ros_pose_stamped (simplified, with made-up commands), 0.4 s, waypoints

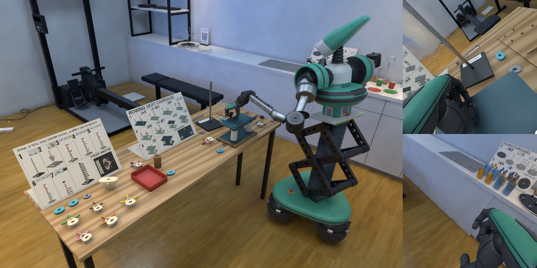R 547 -363 169, 27 22 -94, 64 -77 1, 34, tips 16 13 110, 15 80 110, 6 44 74, -10 40 66, -21 39 60. L 331 532 122, -1 0 -100, -94 -35 1, 3, tips 17 -34 106, 18 -60 108, 6 -43 74, -10 -40 66, -22 -39 60. Base. Camera -1009 1512 940, 76 -43 -49, -49 -87 1
right_pose: {position: {x: 0.5465, y: -0.3629, z: 0.1691}, orientation: {x: -0.926, y: -0.334, z: -0.166, w: 0.057}}
right_gripper: {position: 0.0339}
right_thumb: {thumb_x: 0.0155, thumb_y: 0.0129, thumb_z: 0.1097}
right_index: {index_x: 0.0152, index_y: 0.0800, index_z: 0.1103}
right_middle: {middle_x: 0.0061, middle_y: 0.0438, middle_z: 0.0744}
right_ring: {ring_x: -0.0100, ring_y: 0.0400, ring_z: 0.0659}
right_little: {little_x: -0.0210, little_y: 0.0393, little_z: 0.0596}
left_pose: {position: {x: 0.3312, y: 0.5323, z: 0.1216}, orientation: {x: 0.823, y: -0.568, z: -0.003, w: 0.003}}
left_gripper: {position: 0.0026}
left_thumb: {thumb_x: 0.0173, thumb_y: -0.0342, thumb_z: 0.1064}
left_index: {index_x: 0.0180, index_y: -0.0603, index_z: 0.1082}
left_middle: {middle_x: 0.0060, middle_y: -0.0433, middle_z: 0.0740}
left_ring: {ring_x: -0.0100, ring_y: -0.0404, ring_z: 0.0660}
left_little: {little_x: -0.0216, little_y: -0.0392, little_z: 0.0598}
base: {forward: 0.0000, left: 0.0000, turn_left: 0.000}

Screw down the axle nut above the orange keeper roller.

right_pose: {position: {x: 0.5466, y: -0.3627, z: 0.1690}, orientation: {x: -0.926, y: -0.334, z: -0.166, w: 0.057}}
right_gripper: {position: 0.0348}
right_thumb: {thumb_x: 0.0156, thumb_y: 0.0130, thumb_z: 0.1097}
right_index: {index_x: 0.0152, index_y: 0.0799, index_z: 0.1102}
right_middle: {middle_x: 0.0063, middle_y: 0.0437, middle_z: 0.0748}
right_ring: {ring_x: -0.0100, ring_y: 0.0401, ring_z: 0.0652}
right_little: {little_x: -0.0215, little_y: 0.0393, little_z: 0.0589}
left_pose: {position: {x: 0.3328, y: 0.5312, z: 0.1218}, orientation: {x: 0.542, y: -0.840, z: -0.004, w: 0.008}}
left_gripper: {position: 0.0000}
left_thumb: {thumb_x: 0.0195, thumb_y: -0.0493, thumb_z: 0.0973}
left_index: {index_x: 0.0221, index_y: -0.0431, index_z: 0.0978}
left_middle: {middle_x: 0.0060, middle_y: -0.0433, middle_z: 0.0710}
left_ring: {ring_x: -0.0100, ring_y: -0.0404, ring_z: 0.0630}
left_little: {little_x: -0.0205, little_y: -0.0392, little_z: 0.0565}
base: {forward: -0.0001, left: 0.0001, turn_left: -0.001}
